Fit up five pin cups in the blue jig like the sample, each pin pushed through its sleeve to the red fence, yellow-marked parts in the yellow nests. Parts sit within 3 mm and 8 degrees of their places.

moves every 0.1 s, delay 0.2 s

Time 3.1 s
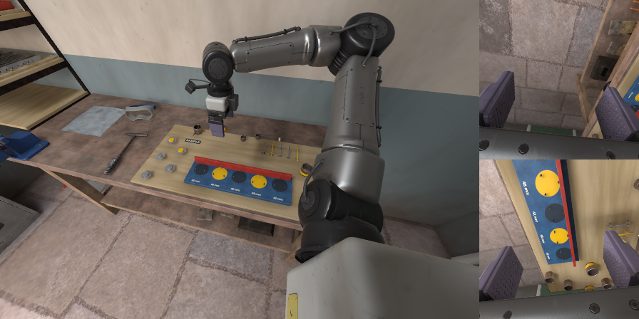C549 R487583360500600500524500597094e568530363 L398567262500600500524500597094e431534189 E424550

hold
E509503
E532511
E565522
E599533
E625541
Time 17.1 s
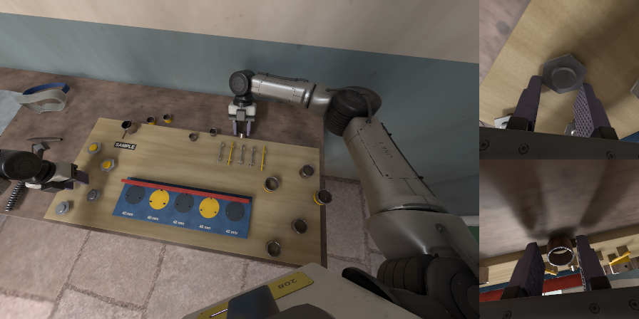C568 R502641335499583444599492486039e572588320 L361639285500600500593500536040e362567208 E481569

L532471493
L549477490
L560484488e500492497
L565491486e501494504
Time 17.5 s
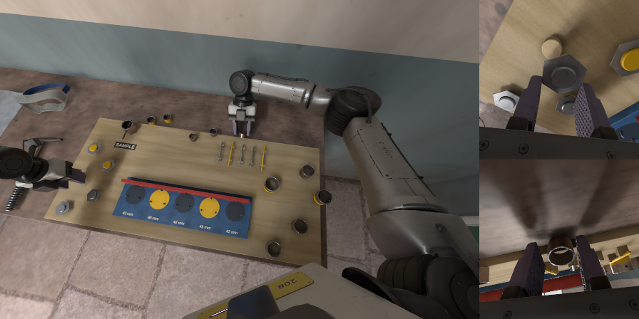C568 R502641335499583444599492486039e572588320 L370628283499600500593500536040e361563204 E481569

L566495486e502495510
L566498487
L566500487
L566501486
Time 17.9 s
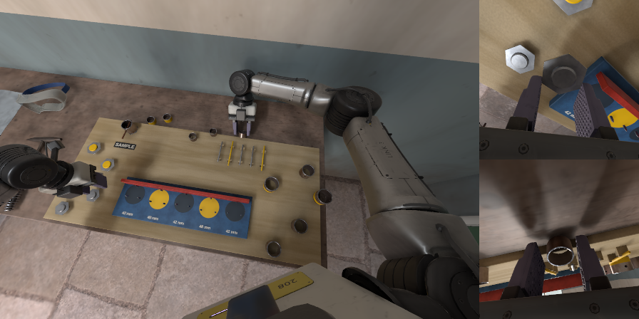C568 R502641335499583444599492487039e572588320 L397624278499600500593501536040e362561207 E481569

L567501486
L567501487e514497544
Re499498501 L567501487e518497551
L566500486e525498555
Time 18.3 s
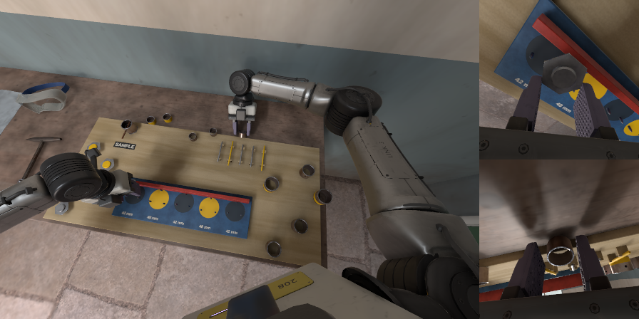C568 R502641335499583444599492487039e572588320 L425624272499600500593501536040e366561222 E481569

L566500486
L567501486
L567501487
L567501487
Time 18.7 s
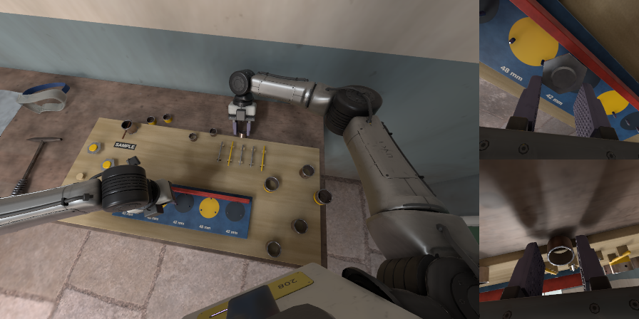C568 R502641335499583444599492487039e572588320 L452625266499600500593501536040e378561246 E481569

L566501487e560506556
Re500499500 L565501486e566505551
L561503487
L549511490
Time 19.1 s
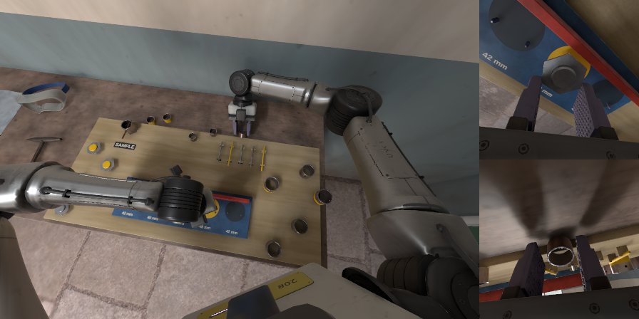C568 R502640335499583444599492487039e572587320 L479624261499600500593500536040e403563269 E481569

L534521493
L517522496
L506518499
L501510500
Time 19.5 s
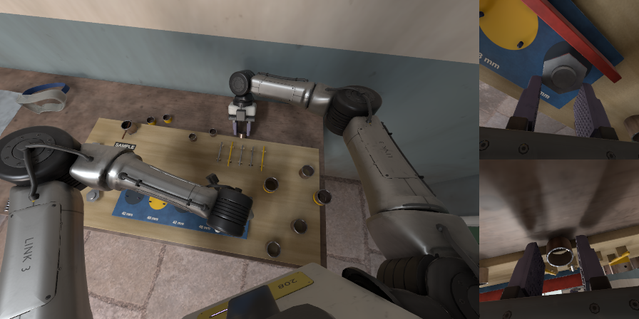C568 R502641335499583444599492487039e572588320 L498631257500600500593500536040e421571278 E481569

hold
hold
hold
L499501500
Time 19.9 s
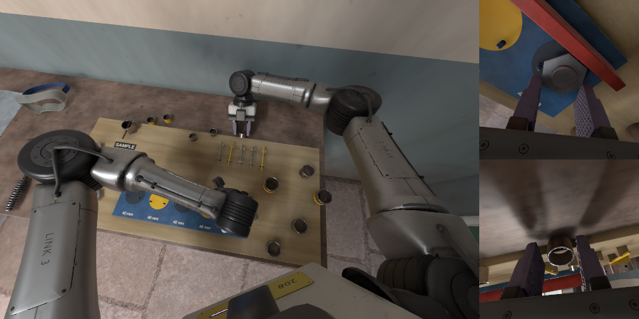C568 R502641335499583444599492486039e572588320 L499635257500600500593500536040e421573278 E481569

L499503500
L500505500
L500505499
L500505499
L500505500
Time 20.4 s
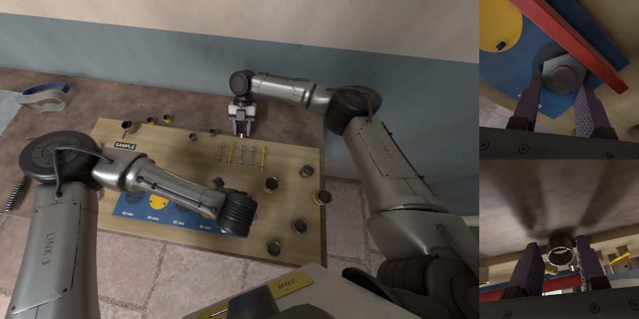C568 R502641335499583444599492486039e572588320 L499636257500600500593500536040e421574278 E481569

L500506500
L500506500
L500505500
hold
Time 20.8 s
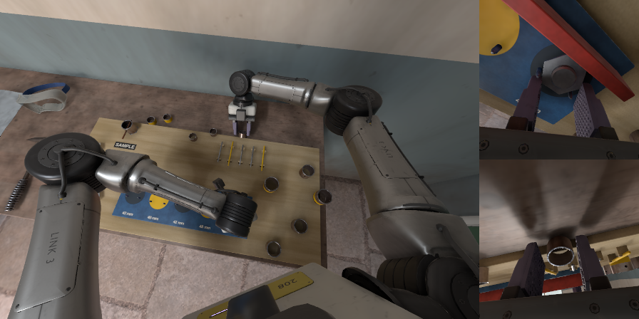C568 R502641335499583444599492486039e572588320 L498638256500600500593500536040e421576278 E481569

hold
L500500500
hold
hold
hold
R500500500500500500461 L500500500500500500511
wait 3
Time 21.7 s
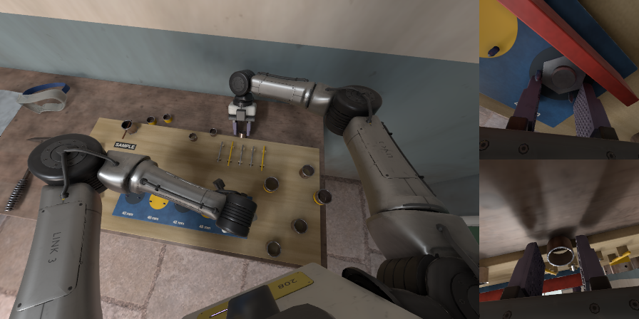C568 R502641335499583444599492486039e572588320 L499639256500600500593500536040e421576278 E481569

hold
hold
hold
hold
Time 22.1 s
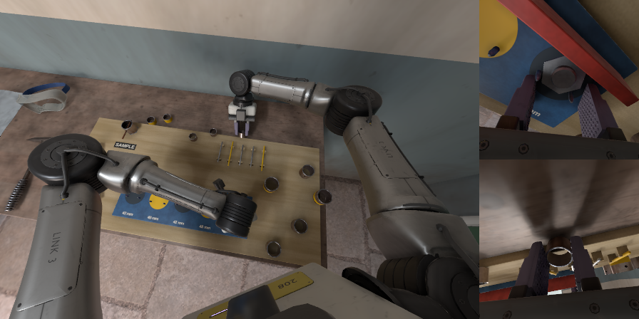C568 R502641335499583444599492486028e572588320 L499639256500600500593500536051e421576278 E481569

R500496500 L500497500
R500487500 L500488500
R500476498501500500500 L496477500
R499464493505500500500 L487467502
R498462481508500500500 L472467503
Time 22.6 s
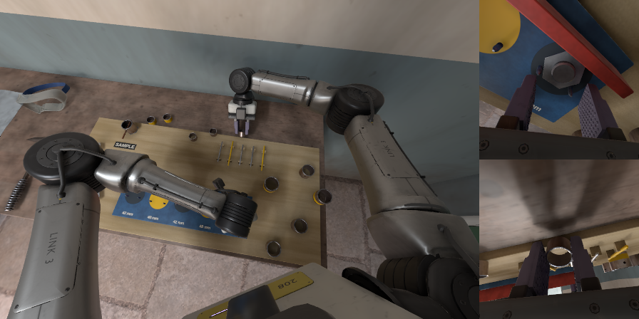C568 R502636334499583444599492486028e573586320 L498634256500600500593500536051e420573278 E481569

R496473461511500500500 L454480504
R495487445512500499500e519488499 L440493505
R495493437512500499500e513491499 L434499505
R495494437512500500500e504492500 L434500505
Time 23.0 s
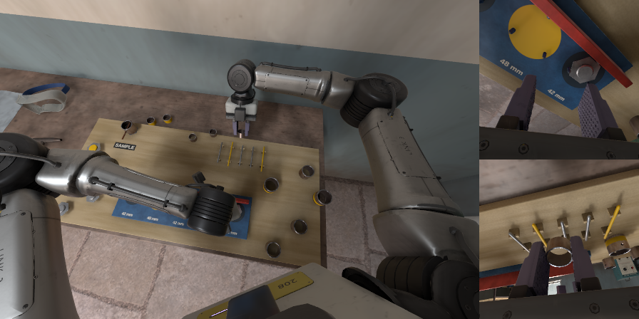C568 R501625320499591458599494485028e581579320 L481625258500600500593500536051e401565268 E481569

R495495437512500500500e497491502 L434500507
R495496437512500500500e485493503 L435501507
R495496437512500499500e474494504 L435500506
R495497438512500499500 L434500506
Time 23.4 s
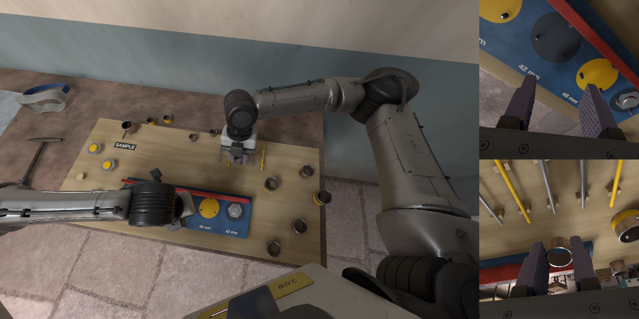C568 R499623294499597475599497484028e580575321 L454625261501600500593499536051e376562242 E481569

R495499440512499500500 L434500507
R496504446512499500500 L434500507e480500438
R497514459510500500500 L434500506e486498444
R498521473507501499500 L434500506
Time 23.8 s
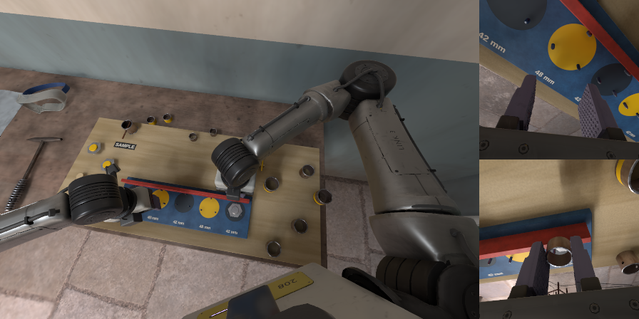C568 R497622269500600493599499485028e562573322 L426624264500600500593500535051e363561214 E481569

R499520487504500500500 L435500507
R500516496 L436501508
L438501507
L444507507
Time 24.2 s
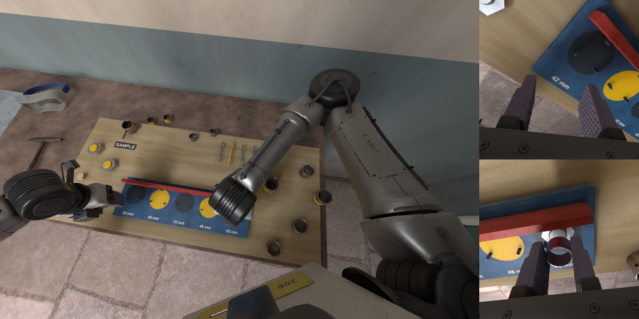C568 R497630262500600500599500485028e553579321 L399625266501600500593500536051e361563196 E481569

L457517505
R500500500 L473523504
L488522502
L497516501
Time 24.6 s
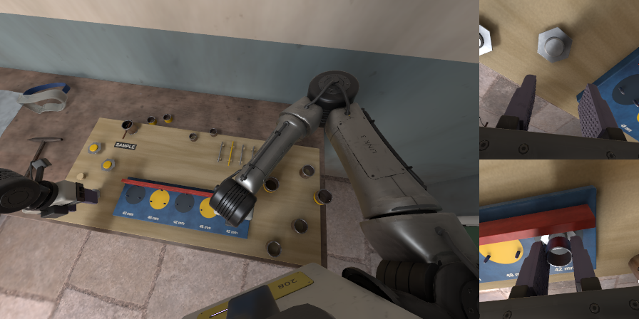C568 R497631262500600500599500484028e553579321 L380631268500600500593500536051e360565191 E481569

L500508501
hold
hold
L500500500
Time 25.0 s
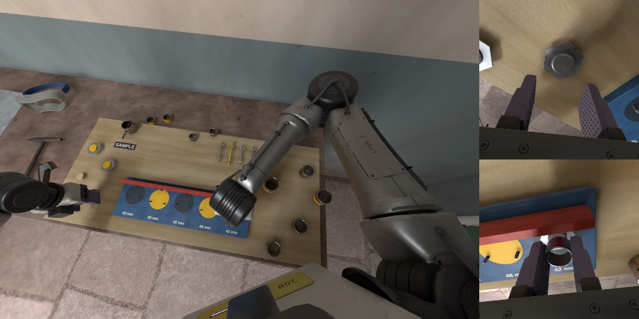C568 R497631262500600500599500485028e553579321 L379635268500600500593500536051e360566192 E481569

R500501500 L500501500
R499503500e500502500 L499503501e500497502
R499504500e498501499 L499505501
R499505500 L499505502
R499505500500501499500 L499506501
R500505500 L499506501
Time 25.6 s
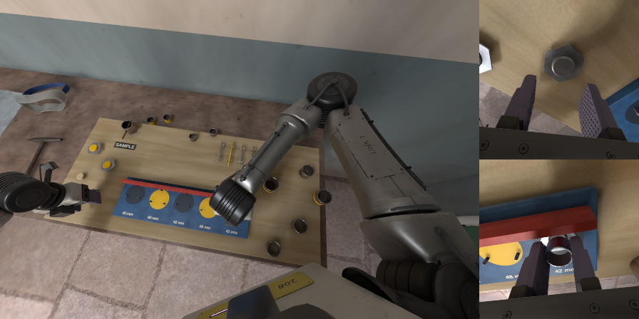C568 R496632262500600500599500484028e553580321 L379636268500600500593500536051e360566193 E481569

R500505500 L499506501
R500505500 L500505501
R500505500 L500506500
R500504500 L500505500
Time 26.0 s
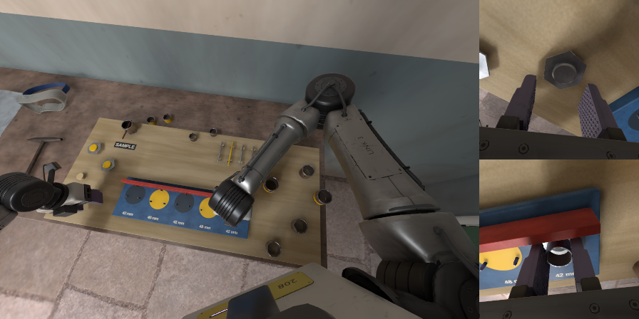C568 R496634262501600500599499484028e553581321 L379639269500600500593500536051e360566194 E481569

hold
hold
hold
R500501500500500500511 L500500500500500500460
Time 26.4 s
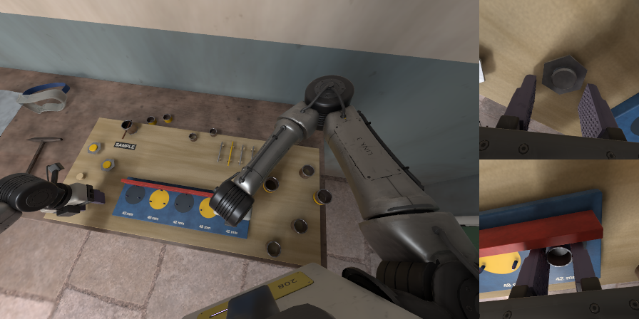C568 R496635262500600500599500484028e553582320 L379640269500600500593500536051e360567194 E481569

L500500500500500500460
L500500500500500500460
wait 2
L498499500500500500460
hold
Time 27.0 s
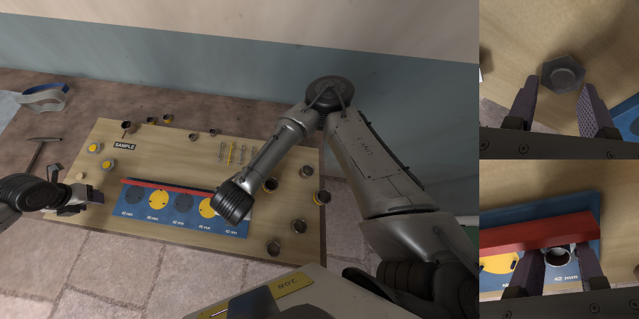C568 R496635262500600500599500484038e553582320 L379640269500600500593500536040e360567194 E481569

hold
R498496500 L500495500
R498486501 L500486499
R497478509 L503474499
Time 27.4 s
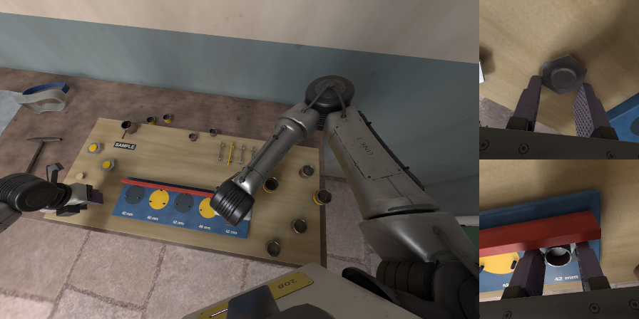C568 R496635262500600500599500484038e553581321 L379640269500600500593500536040e360566194 E481569

R493475524 L511464500
R488480541 L526465499
R483489556 L546478498e501491511
R482499562 L560492496e501492521
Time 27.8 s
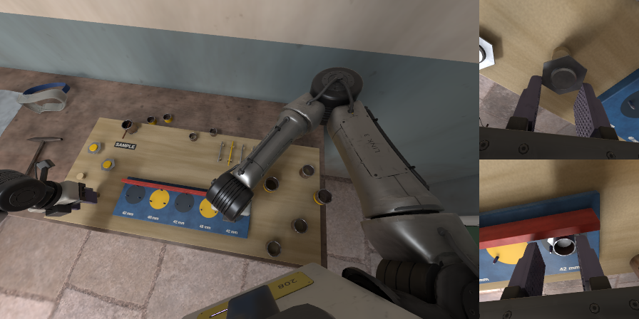C568 R494626269500600500599500484039e557574322 L382628269500600500593500536040e360564192 E481569

R481503565 L566499496
R481505565 L566501495
R480506565 L566501495
R481507564e495500500 L566500496e510497550
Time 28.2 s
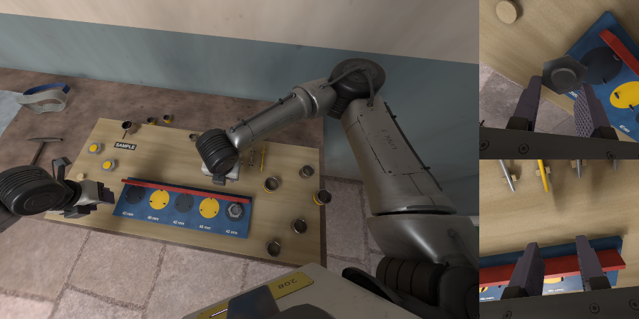C568 R486626294501600499599499484039e563572322 L406625267499600500593501536040e361562203 E481569

R481508563e489500500 L567501496e515496558
R482507558e485501499 L565501496e521498561
R485507549e484503499 L564501495e527500564
R489508536 L556506496
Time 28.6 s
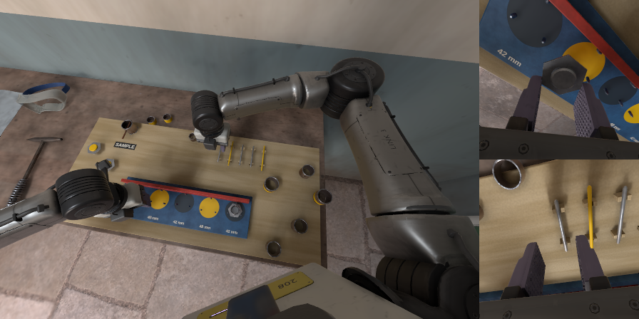C568 R478628321501600499599499484039e559572322 L434625265499600500593501536040e367560226 E481569

R493512521 L543516497
R496512508 L528523498
R498508501 L513521498
L504515499
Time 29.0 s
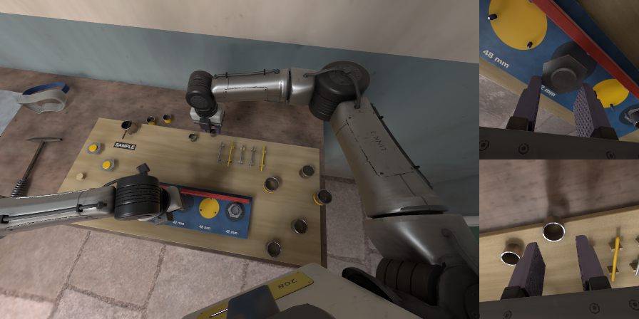C568 R474632334501600499599499484039e554575321 L454629263500600500593500535040e378565245 E481569

hold
L500502501
hold
hold
